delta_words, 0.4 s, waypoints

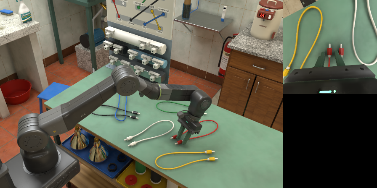R 213 956 903, -32 93 -20, -53 0 84, 32. Base. Camera 979, 1 60 80, 100 -2 0

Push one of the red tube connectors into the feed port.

R left 1 tipaway 0 close 32 B500500500
